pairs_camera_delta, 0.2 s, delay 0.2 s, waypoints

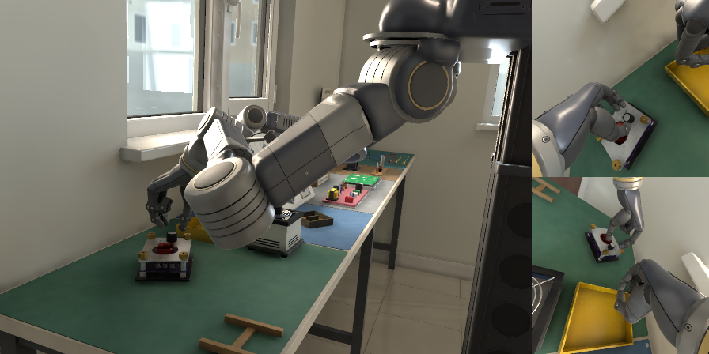R -128 60 1088, -11 98 14, -69 3 -73, 0, tips 16 40 106, 19 51 108, 7 44 68, -10 41 60, -21 40 55. L -197 96 936, -5 98 21, 92 13 -36, 32, tips 15 -23 124, 24 -70 125, 6 -70 125, -10 -40 66, -22 -39 60. Base. Camera 386, 5 -98 -21

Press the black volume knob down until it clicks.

R: position x=+0 y=-1 z=+0 rotation rx=+0.0 ry=+0.3 rz=+0.2 thumb thumb_x=+1 thumb_y=+1 thumb_z=+0 index index_x=+0 index_y=-2 index_z=-1 middle middle_x=+0 middle_y=+0 middle_z=+0 ring ring_x=+0 ring_y=+0 ring_z=+0 little little_x=+0 little_y=+0 little_z=-1 | L: position x=+0 y=+0 z=+0 rotation rx=-0.1 ry=+0.0 rz=-0.1 grip=-13 thumb thumb_x=+0 thumb_y=-7 thumb_z=+0 index index_x=+0 index_y=+7 index_z=+0 middle middle_x=+0 middle_y=+7 middle_z=+0 ring ring_x=+0 ring_y=+0 ring_z=+0 little little_x=+0 little_y=+0 little_z=+0 | base forward=+0 left=+0 turn_left=+0.0
